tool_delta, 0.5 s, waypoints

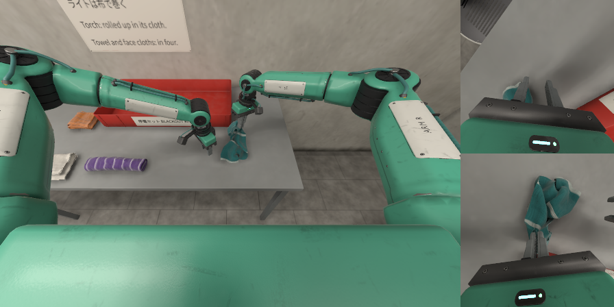R 50 522 527, -14 99 -8, -81 -16 -57, 3. L -103 548 402, 0 100 1, -60 -1 80, 35. Base. Head 0 55. Camera 628, 0 82 57, 100 0 0

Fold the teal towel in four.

R504487499492499500501 L474473508499496542500 B500500500
